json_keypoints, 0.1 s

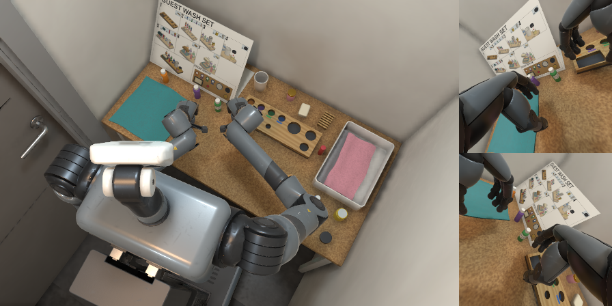R 542 28 141, -1 0 -100, 78 62 -1, 54, tips 17 11 124, 27 82 125, 6 82 125, -16 82 121. L 468 170 141, -1 -1 -100, -95 -30 1, 55, tips 17 -11 124, 27 -82 125, 6 -82 124, -16 -83 121. Base. Camera -41 -204 1408, 33 14 -93, 40 -92 0
{"right": {"points": [543.0, 27.7, 260.5, 512.8, 4.6, 140.8, 570.8, 50.8, 140.3], "thumb": [17.1, 11.4, 123.6], "index": [26.8, 82.0, 124.8], "middle": [5.6, 82.2, 124.9], "ring": [-15.8, 82.4, 121.0]}, "left": {"points": [468.7, 170.7, 261.2, 432.3, 158.6, 141.5, 503.7, 181.3, 141.0], "thumb": [16.9, -11.0, 123.6], "index": [26.8, -82.2, 124.7], "middle": [5.6, -82.4, 124.3], "ring": [-15.8, -82.7, 121.3]}, "base": [0.0, 0.0, 0.000]}

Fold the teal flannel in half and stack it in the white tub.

{"right": {"points": [552.6, 30.9, 253.4, 525.2, 4.4, 133.7, 577.8, 57.1, 133.1], "thumb": [17.2, 11.2, 123.6], "index": [26.6, 82.2, 124.8], "middle": [5.6, 82.3, 124.9], "ring": [-15.7, 82.4, 121.0]}, "left": {"points": [459.2, 160.1, 253.1, 424.4, 144.1, 133.4, 491.9, 176.4, 132.8], "thumb": [17.0, -11.0, 123.7], "index": [26.5, -82.4, 124.7], "middle": [5.6, -82.5, 124.3], "ring": [-15.5, -82.9, 121.3]}}
